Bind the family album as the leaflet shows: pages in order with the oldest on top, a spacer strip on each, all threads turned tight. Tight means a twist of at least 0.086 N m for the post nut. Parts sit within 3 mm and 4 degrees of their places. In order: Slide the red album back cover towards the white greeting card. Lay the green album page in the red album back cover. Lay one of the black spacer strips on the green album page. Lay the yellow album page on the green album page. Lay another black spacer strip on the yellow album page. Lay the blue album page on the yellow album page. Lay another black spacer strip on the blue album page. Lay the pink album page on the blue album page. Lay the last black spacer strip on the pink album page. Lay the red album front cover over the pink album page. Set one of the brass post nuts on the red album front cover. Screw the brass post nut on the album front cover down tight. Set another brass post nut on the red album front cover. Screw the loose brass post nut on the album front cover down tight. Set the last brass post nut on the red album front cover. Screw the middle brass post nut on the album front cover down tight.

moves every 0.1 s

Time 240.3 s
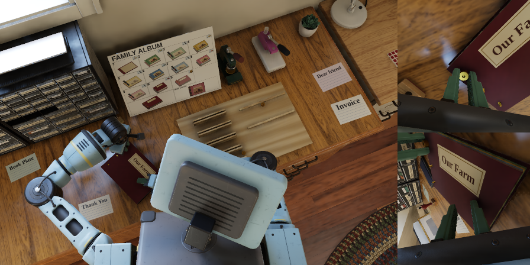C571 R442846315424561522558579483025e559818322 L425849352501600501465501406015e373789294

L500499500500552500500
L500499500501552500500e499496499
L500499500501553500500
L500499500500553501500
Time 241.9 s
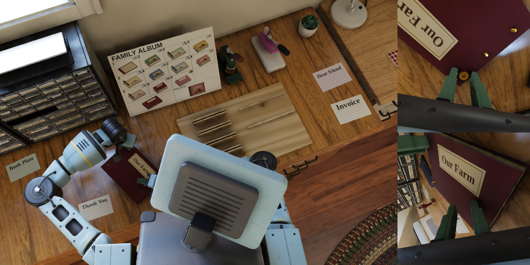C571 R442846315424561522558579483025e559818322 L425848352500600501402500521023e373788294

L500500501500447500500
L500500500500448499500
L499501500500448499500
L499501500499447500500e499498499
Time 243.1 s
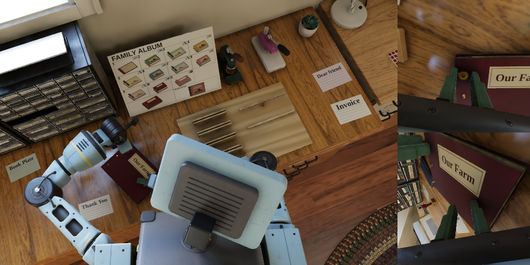C571 R442846315424561522558579483025e559818322 L425849352500600501561500421023e373789294

L500500501500447500500
L500500500499447500500e500499500
L500501500499448500500
L500501500500448500500
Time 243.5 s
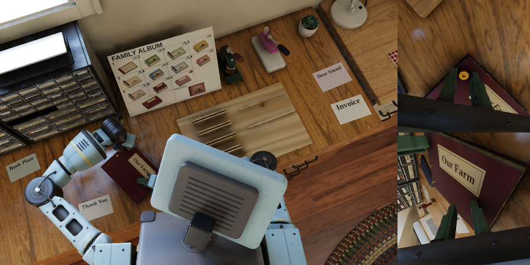C571 R442846315424561522558579483025e559818322 L425848352500600500599500487023e373790294

L500501500500447500500
L500500500500447500500e499500499
L500500501500447500500
L500500501500447500500
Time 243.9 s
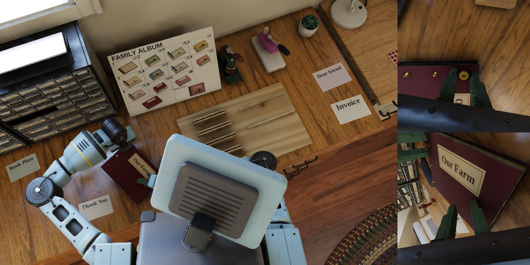C571 R442846315424561522558579483025e559818322 L425849352500600501580499561023e373790294

L500500500500448499500e500499500
L500500500500448499500
L500500500500447500500
L500501500499447500500
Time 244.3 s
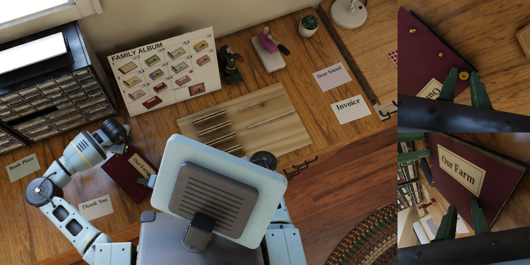C571 R442846315424561522558579483025e559818322 L425849352500600501514499599023e373791293

L500500501500448500500e500499500
L499500500500454500477
L500500500500491500500
L500500500500530500500
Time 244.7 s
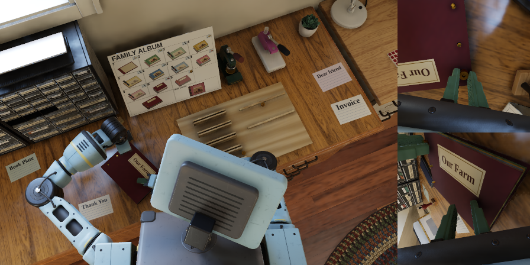C571 R442846315424561522558579483025e559818322 L425848352500600501462499593015e373791294

L500500500500549500500
L500500500500552500500e499497499
L500500500500553500500
L500500500500553500500
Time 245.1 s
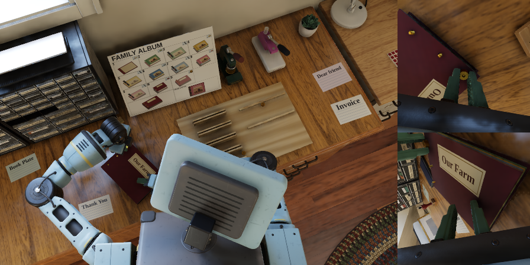C571 R442846315424561522558579483025e559818322 L425849352501600501536499593014e373790294

L500500500500553500500
L500500500500553500500e500496501
L500500500501553501500
L500500500501553501500
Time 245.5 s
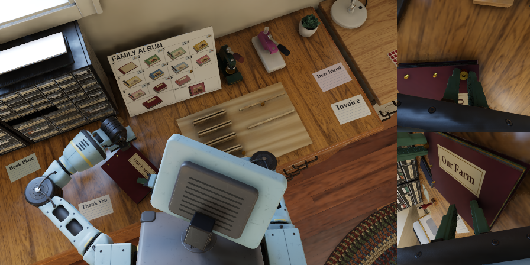C571 R442846315424561522558579483024e559818322 L425849352500600501591499541014e373790294

L500500500500553500500
L500500500499552500500
L500500500500552500500
L500500500500553500500e500497500
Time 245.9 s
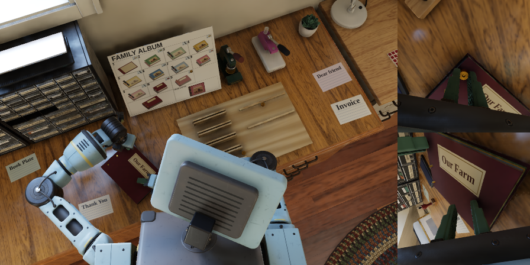C571 R442846315424561522558579483025e559818322 L425849352500600501594500465014e373790294

L500500500500553500500
L500500500500553500500
L500500500500553500500
L500500500500553500500e500497500
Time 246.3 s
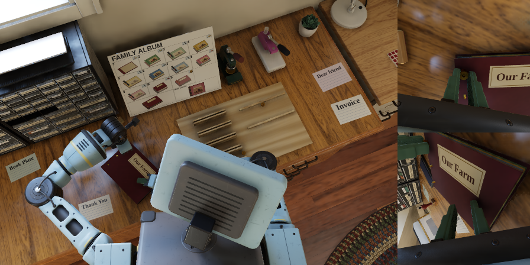C571 R442846315424561522558579483025e559818322 L425849352500600501541500409014e373790294

L500500500500552500500
L500500500501552500500
L500500500501553500500
L500500500500553500500
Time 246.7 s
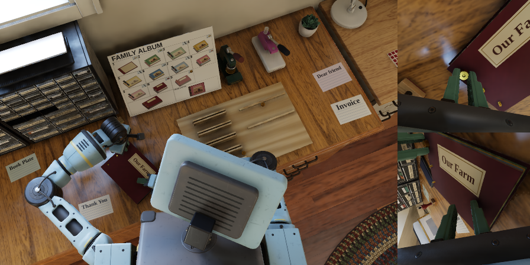C571 R442846315424561522558579483025e559818322 L425849352500600501475501403014e373789294

L500500500500552500500e499497499
L500500500500552500500
L500500500500553500500
L500500500500553500500
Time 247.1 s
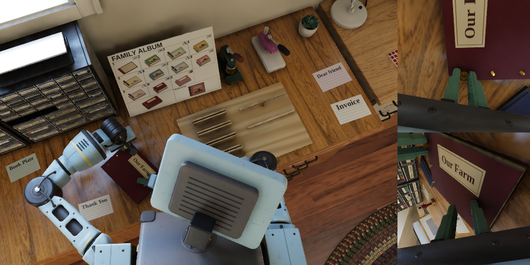C571 R442846315424561522558579483025e559818322 L425849352501600501414501448014e373789294

L500500500500553500500e499497499
L500500500500553500500
L500500500501553501500
L500500500501549501500
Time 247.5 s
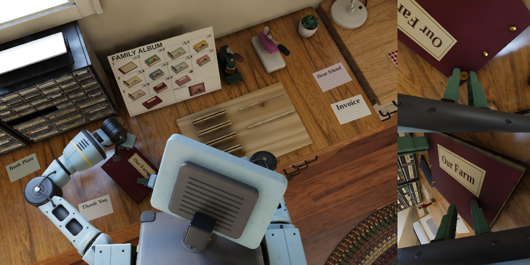C571 R442846315424561522558579483025e559818322 L425849352501600501403500524014e373788294

L500500500500531500500
hold
L500500500500502500500
hold
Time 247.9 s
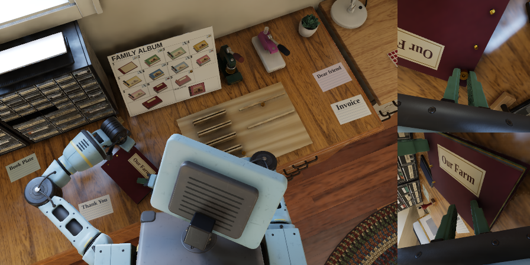C571 R442846315424561522558579483025e559818322 L425849352500600501419500558014e373789294

hold
hold
hold
L500500500500478500510
L500500500500456500509e500499500
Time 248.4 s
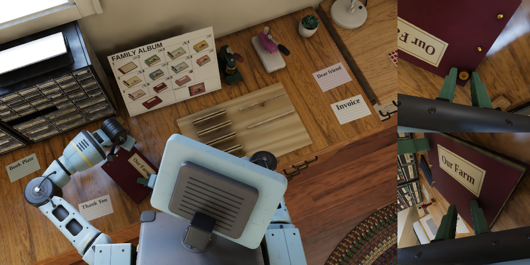C571 R442846315424561522558579483025e559818322 L425849352500600501408500539024e373789294

L500500500499448500500
L500500501500448499500
L500501500500447499500e500500500
L499500500500447500500
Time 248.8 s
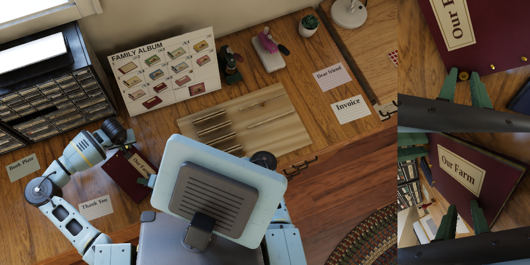C571 R442846315424561522558579483025e559818322 L425849352501600501407501463023e373789294

L500500501500447500500
L500501500500448500500
L500501500499448499500e499499499
L500500500500447499500
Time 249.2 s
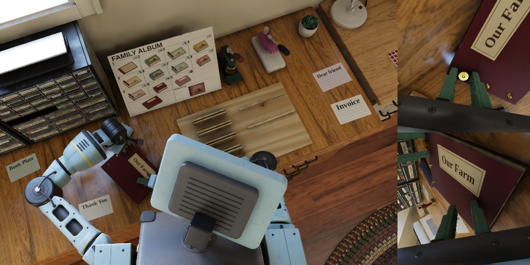C571 R442846315424561522558579483025e559818322 L426849352501600501460501409023e373789294

L499500501500447500500
L499500500500448500500
L500500500500448500500e500499500
L500500500500447500500
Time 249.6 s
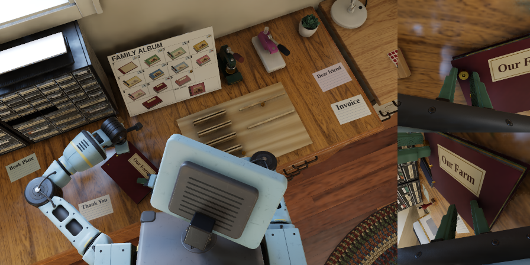C571 R442846315424561522558579483025e559818322 L425849352500600501536501407023e373789294

L500500500500447499500
L500501500500448499500
L500501500499448500500e500500500
L500501500499447500500
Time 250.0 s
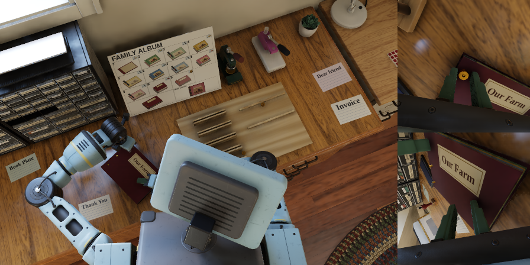C571 R442846315424561522558579483025e559818322 L425849351500600501587500450023e373790294

L500500501500447500500
L500500500500448500500e499499499
L500500500500448500500
L500500501500447500500
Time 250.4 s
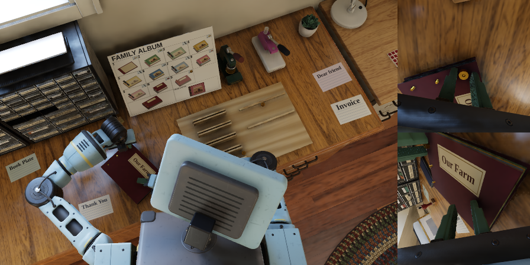C571 R442846315424561522558579483025e559818322 L425849352500600501594500535023e373790294

L500501500500447500500
L500501500500448499500e500500500
L499500501500448499500
L499500501500447500500
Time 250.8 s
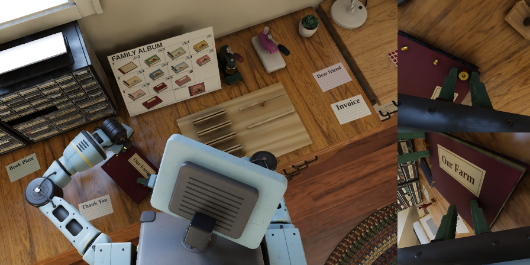C571 R442846315424561522558579483025e559818322 L425849352501600501542499591023e373790293

L500501500499447500500
L501500500500448500500e500500500
L500500500500447500500
L499500500500454500477
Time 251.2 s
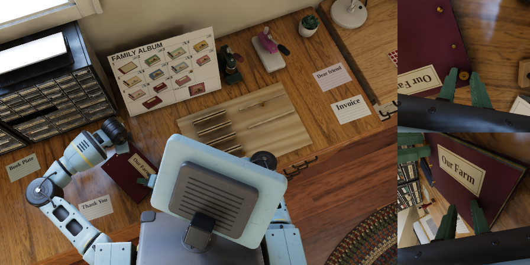C571 R442846315424561522558579483025e559818322 L426849352500600501475499597023e373791294

L499501500500491500500
L500501500500530500500e499497499
L500501500499549500500
L500501500500553500500
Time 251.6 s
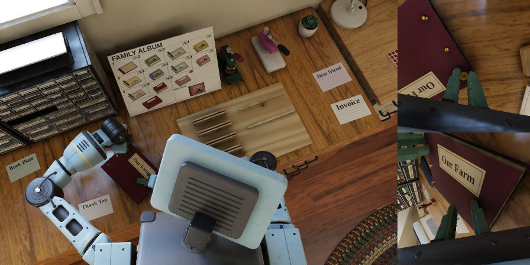C571 R442846315424561522558579483025e559818322 L425849352500600501507499600014e373791294

L500501500500553500500
L500501500500553500500
L500501500500553500500e501497502
L500501500500553500500
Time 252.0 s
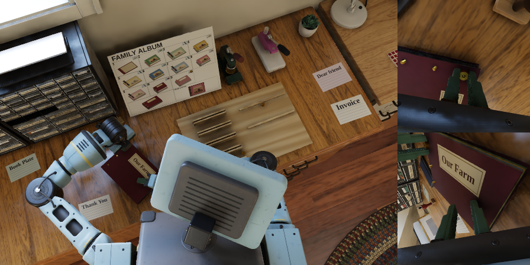C571 R442846315424561522558579483024e559818322 L425849352501600501576499565014e373790294

L500501500500552500500
L500501500500552500500
L500500500500553500500e500497500
L500500500501553500500
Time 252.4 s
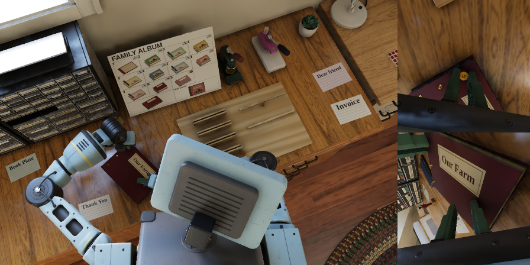C571 R442846315424561522558579483025e559818322 L425849352501600500600499493014e373790294

L500500500501553500500
L500500500500552500500
L500500500500553501500
L500500500500553501500e499497499
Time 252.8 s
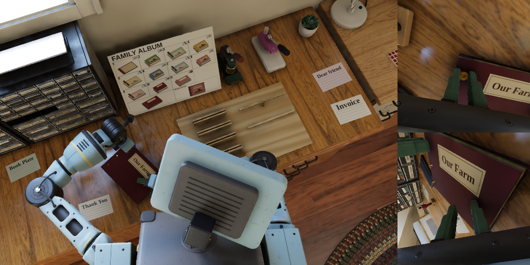C571 R442846315424561522558579483025e559818322 L425849352500600501566500425014e373790294

L500500500500553500500
L500500500500552500500
L500500500500553500500
L500500500500553500500e499497499
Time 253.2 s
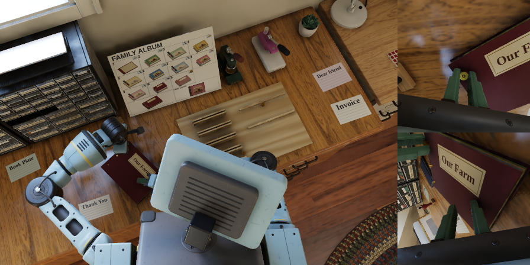C571 R442846315424561522558579483025e559818322 L425849352500600500494501400014e373790294

L500500500500553500500
L500500500501553500500
L500500500501553500500
L500500500500553500500e499497499
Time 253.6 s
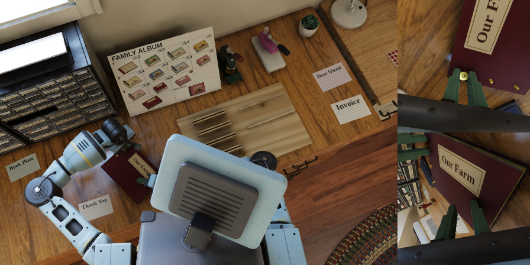C571 R442846315424561522558579483025e559818322 L425849352501600501426501433014e373789294

L500500500500553500500
L500500500500552501500
R501504500 L500500501500553501500
L500500501500554500500
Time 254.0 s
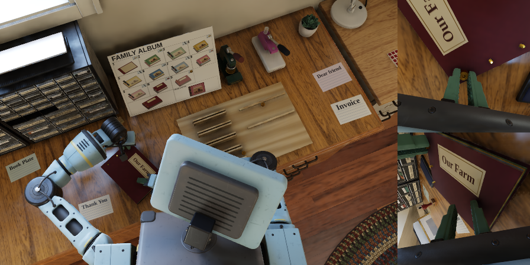C571 R442846315424561522558579483025e559818322 L425849352500600501400500504014e373789294

R501504500499500499500 L500500501500554500500e499497499
L500500500501550500500
L500500500501532500500
L500500500500512500500
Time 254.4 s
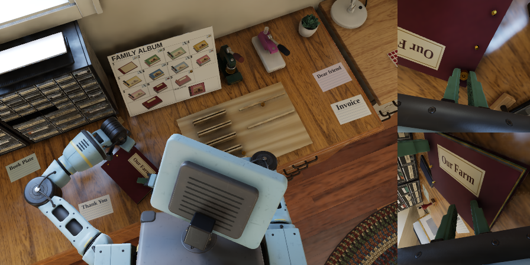C571 R442846315424561522558579483025e559818322 L425849352501600501417500556014e373788294

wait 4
L500501500
hold
hold
L500501501500479500510
L500501501500458500509
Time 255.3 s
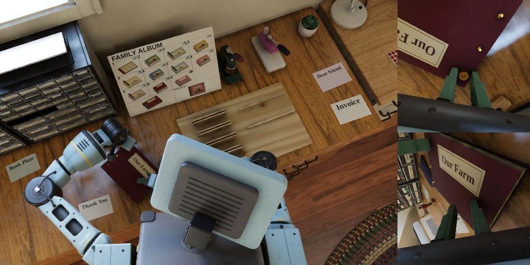C571 R442846315424561522558579483025e559818322 L426849352500600501408500540024e373789294

L500501500500449500500e499499499
L499500500499448500500
L499500500499448499500
L500501500500449499500
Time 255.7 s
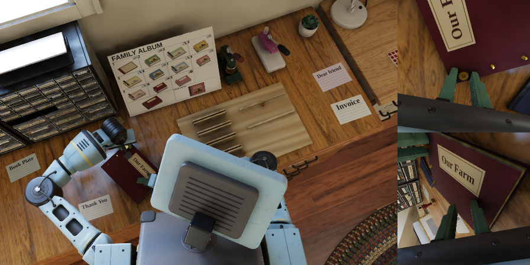C571 R442846315424561522558579483025e559818322 L425849352501600500406501465023e373789294

L500500500500448500500e499499499
L500500500500448500500
L500500501500448500500
L500501500500448500500
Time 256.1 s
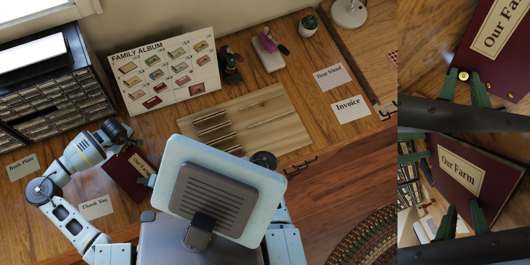C571 R442846315424561522558579483025e559818322 L425849352500600501457501410023e373789294

L500500500500449500500e500499500
L500500500500449499500
L500500501500448499500
L499501500499448500500
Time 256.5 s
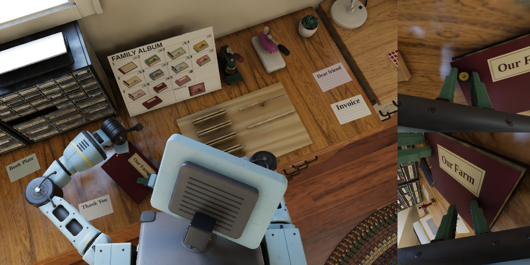C571 R442846315424561522558579483025e559818322 L425849352501600501532501405023e373790294

L500500500500448500500e500499500
L500501500500448500500
L500500500500448500500
L500501500500449500500
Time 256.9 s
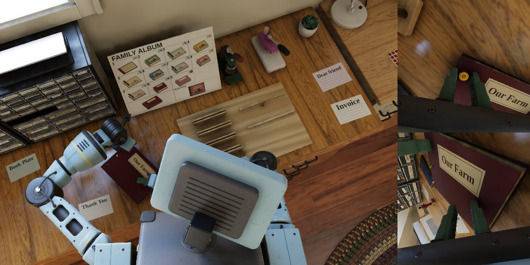C571 R442846315424561522558579483025e559818322 L425849352500600501589500454023e373790294

L500500500500449500500e499499499
L500500500500448499500
L499500501500448499500
L499501500499455500477
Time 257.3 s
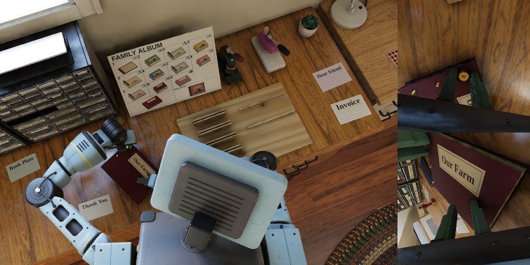C571 R442846315424561522558579483025e559818322 L425850352501600501596499528023e373791293

L500500500500489500500
L500500500500526500500e501497502
L500500501500544500500
L500500501500547500500
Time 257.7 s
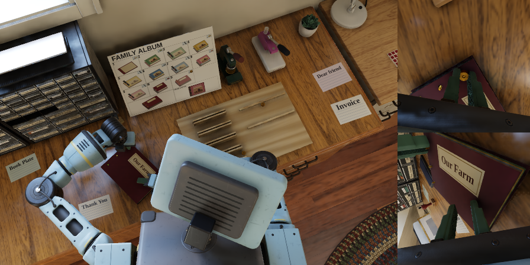C571 R442846315424561522558579483025e559818322 L425849352500600500600500493014e373790294

L500500501501546500500
L500500500501544500500
L500500500500544500500e500496500
L500500500500544500500
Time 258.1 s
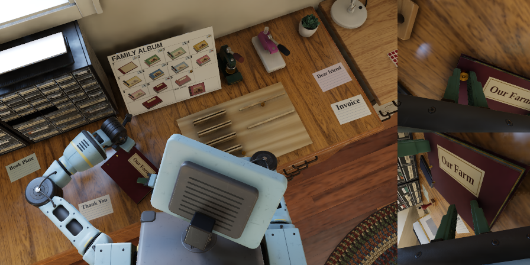C571 R443846315424561522559579483025e559818322 L425850352500600501575500434014e373790294

L500500500500544500500
L500500500500544500500
L500500500500544500500
L500500500501544500500
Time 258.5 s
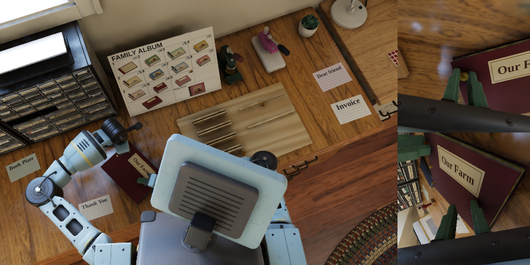C571 R443846315424561522559579483025e559818322 L426850352501600500521500402015e373790294

L500500500501545500500e499497499
L499500500500545500500
L500500501500544500500
L500500501500543500500
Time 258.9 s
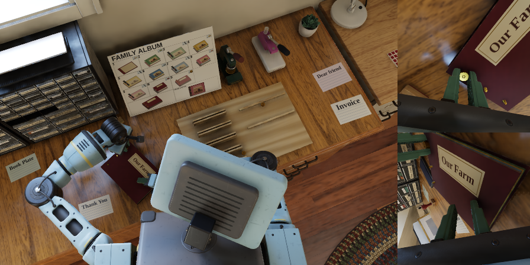C571 R443846315424561522559579483025e559818322 L426849352501600501457501410015e373789294

L500500501500543501500
L500500501501544500500e499497499
L500500500501544500500
L500500501500544500500
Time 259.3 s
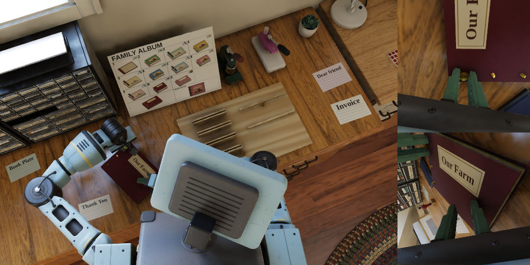C571 R443846315424561522559579483025e559818322 L425849352500600501412501453015e373789294

L500500501500544500500
L500500500500544500500
L500500500500544500500e499497499
L500500500500544500500
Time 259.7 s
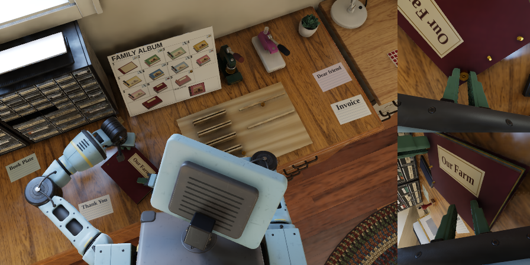C571 R443846315424561522559579483025e559818322 L425849352501600501401501515015e373789294

L500500500500544500500
L500500500501541500500
L500500500501526500500
hold
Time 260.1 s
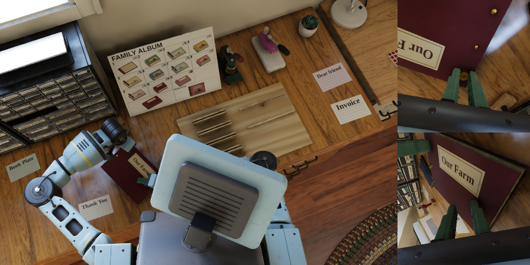C571 R443846315424561522559579483025e559818322 L425849352501600501418500557015e373789294

hold
hold
R500495500 L500500500499501500511
R499487500 L500500500499497500500
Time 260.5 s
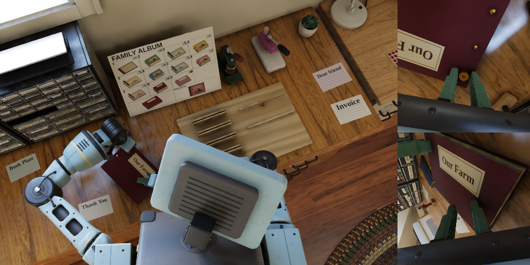C571 R443844315424562522559579482026e559817322 L425849352501600500419500558026e373789294

R499481500 L500500501500477500500
R499483500 L500500500500456500500e499498499
R500489500 L500501500500446500500
L499500500500444500500
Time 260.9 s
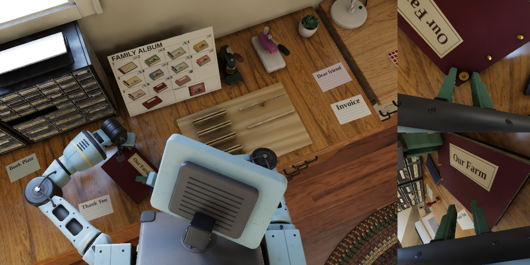C571 R442838315424562522559579482026e558813324 L425850352500600501400500498026e373789294

L500500500500444500500
L500500500500445500500e500499500
L500500500500445499500
L500500500500444499500
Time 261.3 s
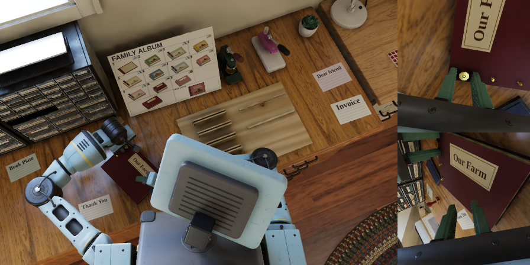C571 R442838315424562522559579482026e558813324 L425849352500600501426501433026e373789294

L500501500499444500500
L500500500499444500500e500500500
L500500500500444500500
L500500500500444500500
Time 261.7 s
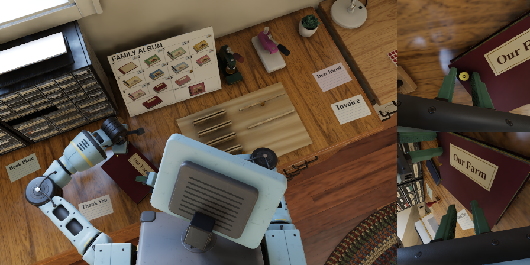C571 R442838315424562522559579482026e558813324 L425849352500600501510501400026e373790294

L500500500500443500500e499499499
L500500500500444500500
L500500500500444500500
L500500500500444499500
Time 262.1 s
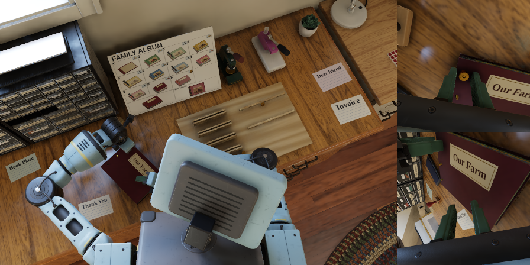C571 R442838315424562522559579482026e558813324 L425849352500600501580500441026e373790294

L500500500500444500500e499500499
L500498500500448500500
L501488500500467500500
L504479500500487500500
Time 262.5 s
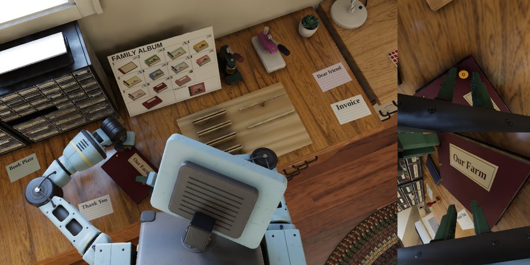C571 R442838315424562522559579482026e558813324 L426846352500600501600500497026e373790294

L519477503502495500500
L535482505503494501500e517490519
L545488506503492501500e525491526
L547491506504491501500
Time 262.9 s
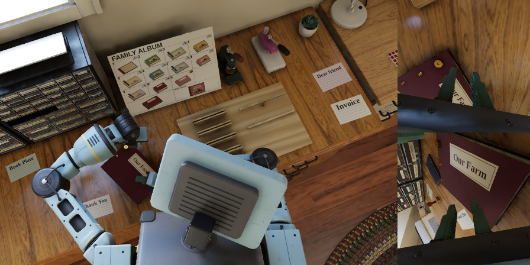C571 R442838315424562522559579482026e558813324 L438839353499600504600500505026e379786301

L546493506504491501500
L547492506504492501500
L547493506504492501500
L544493506504492501500
